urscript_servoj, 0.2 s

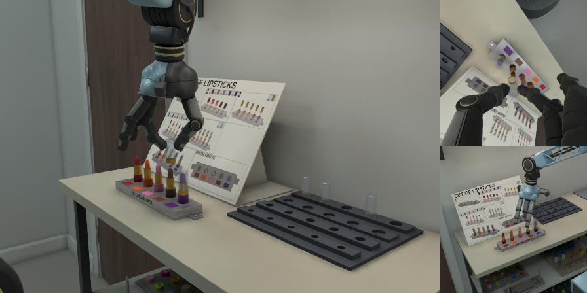R joints -3 0 18 114 7 58 -111, 535 214 147, 9 15 -98, -63 77 6, 14, tips 0 -20 174, 30 95 176, 0 17 177, -30 95 176. Torso joints 249. Camera -8 -517 327, 67 71 -21, 73 -69 0
servoj([-0.0595, -0.0005, 0.3069, 1.9922, 0.1266, 1.0110, -1.9434])
rq_move(232)
set_thumb([0.000, -0.020, 0.174])
set_index([0.030, 0.095, 0.176])
set_middle([0.000, 0.017, 0.177])
set_ring([-0.030, 0.095, 0.176])
set_torso([0.249])

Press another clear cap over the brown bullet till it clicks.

servoj([-0.0608, 0.0029, 0.3076, 1.9979, 0.1347, 1.0041, -1.9507])
rq_move(255)
set_thumb([0.000, 0.010, 0.158])
set_index([0.030, 0.095, 0.177])
set_middle([0.000, -0.029, 0.147])
